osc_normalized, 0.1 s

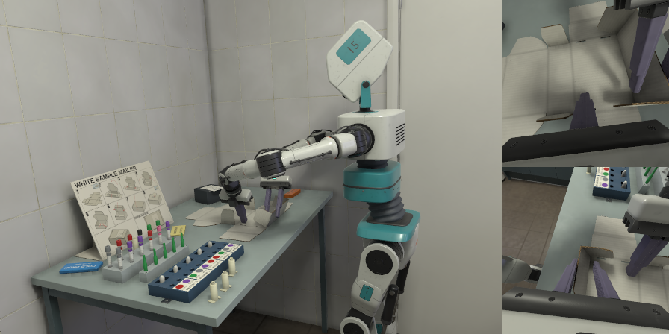R 403 202 49, -9 52 -85, 99 12 -3, 38. L 527 229 19, 9 -47 -88, -99 -12 -3, 0. Base. Camera -351 1555 559, 52 -83 -19, -85 -52 -6

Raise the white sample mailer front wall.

[0.000, 0.000, 0.000, 0.001, 0.001, -0.006, 0.87, 0.000, 0.000, 0.000, 0.000, 0.000, 0.000, 1.00, 0.000, 0.000, 0.000]
